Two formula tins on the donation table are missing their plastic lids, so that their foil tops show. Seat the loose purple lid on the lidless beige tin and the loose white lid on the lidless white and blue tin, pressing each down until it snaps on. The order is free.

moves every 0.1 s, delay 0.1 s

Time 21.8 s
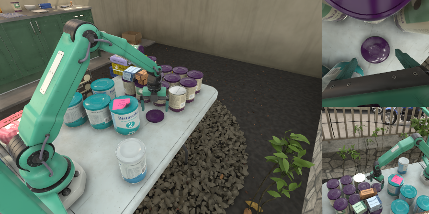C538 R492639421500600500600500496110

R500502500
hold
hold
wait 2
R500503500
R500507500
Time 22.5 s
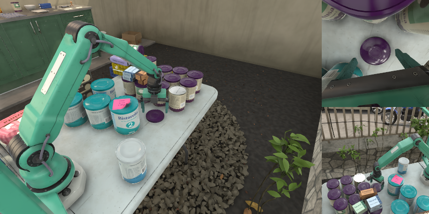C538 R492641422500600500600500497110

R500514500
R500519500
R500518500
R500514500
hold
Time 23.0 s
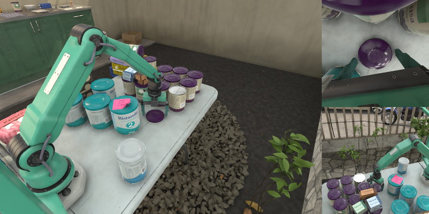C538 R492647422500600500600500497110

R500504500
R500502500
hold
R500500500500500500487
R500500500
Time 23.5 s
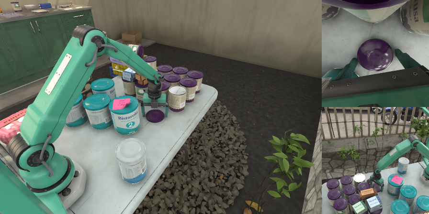C538 R492649422500600500600500497110

hold
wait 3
R500495500500499500500
R500489500500498500500
R500477500500496500500
R500467500501493500500
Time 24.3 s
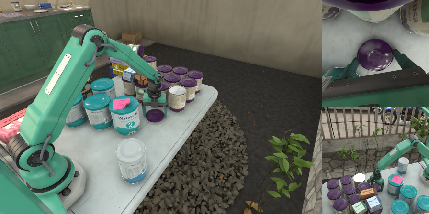C538 R492647421500600500600500498100

R500454500500491500500
R501445501500489500500
R505439503500488500500
R509437506500488500500
R517440510500489500500
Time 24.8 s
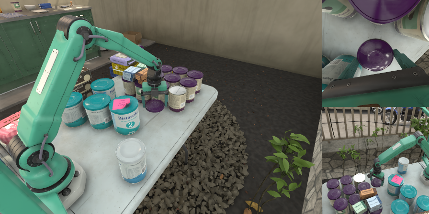C538 R492629422500600500599500511100

R524444516500491500500
R532453521
R538462525
R540475526
R539485526
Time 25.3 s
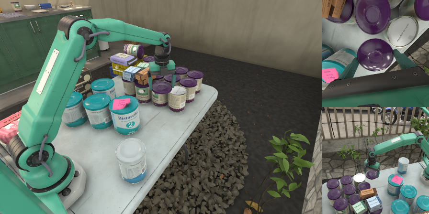C538 R502607429500600500598500522100

R537492525
R534499523
R531504521
R525508517
R518510512
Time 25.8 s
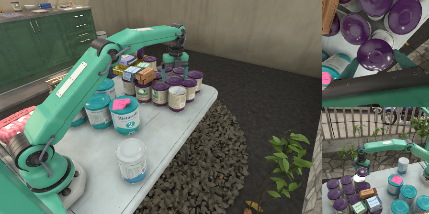C538 R517603438500600500598500522100

R511509507
R506507503
hold
hold
hold
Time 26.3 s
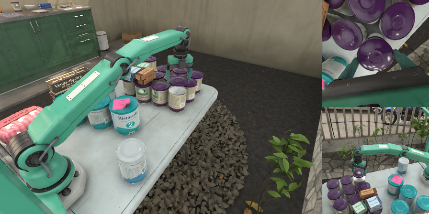C538 R522606442500600500598500522100

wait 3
R499508500502500498500
R498516499503500497500
R498525498504500496500
R498529498504500496500
R499527499503500497500
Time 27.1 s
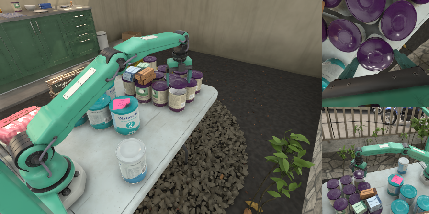C538 R522611441503600503598497522100

R500520500
R501512502
R502506503
R502504502
R502504501499500501500
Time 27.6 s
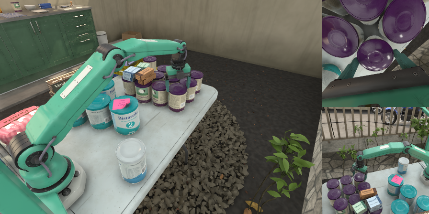C538 R522619442505600505597494522100

R501505501497500503500
R500506500495500505500
hold
R500503500497500503500
hold
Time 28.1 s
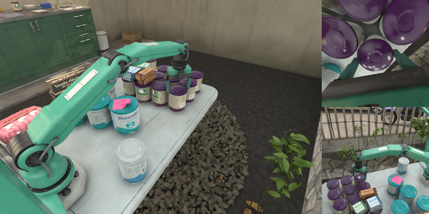C538 R522620442501600501598499522100

R500501500
hold
hold
R500501500500500500509
hold
hold
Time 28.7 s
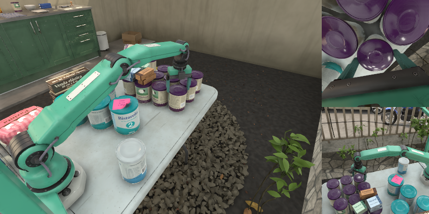C538 R522621442500600500598500522106

R500500500
R500497500
R500490500
R500486500
R500487500
R500491500
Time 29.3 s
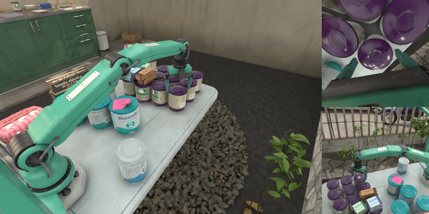C538 R522619442500600500598500522109

hold
R500498500500500500470
hold
R500502500
R500506499
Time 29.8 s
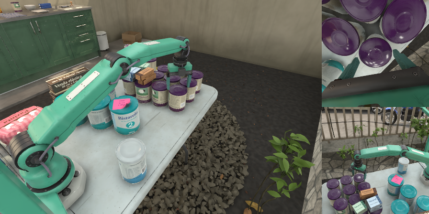C538 R522616442500600500598500522087

R500511499
R500515500
R500517500
R500520500
R499522500
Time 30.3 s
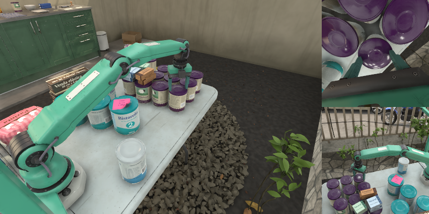C538 R522618442500600500598500522079

R500522500
R500522500
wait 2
R500518500
R500512500
R500501500
R499487500
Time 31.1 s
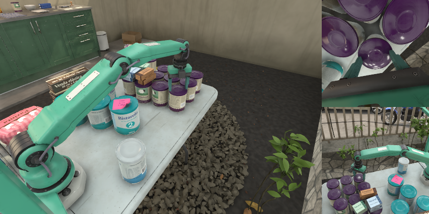C538 R522619442500600500598500522079

R497469497
R495453495501500499531
R491451491
R489459489500500500500
R490470490
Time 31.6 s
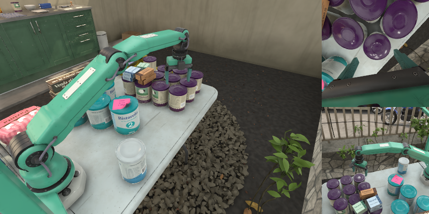C538 R520605440500600500598500522110

R493480492
R496490495
R498495497
R499499499
hold
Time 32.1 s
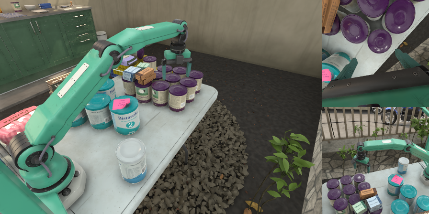C538 R518599437500600500598500522110

hold
hold
hold
hold
hold
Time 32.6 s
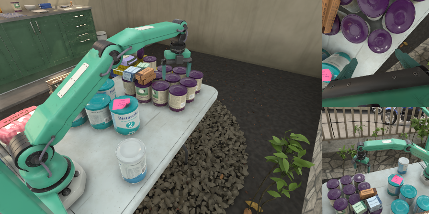C538 R518599437500600500598500522110

hold
hold
hold
hold
hold
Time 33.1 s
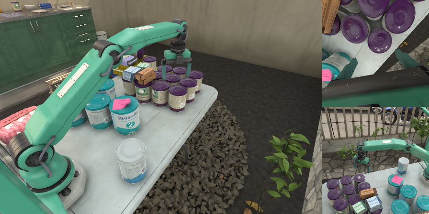C538 R518599437500600500598500522110

done
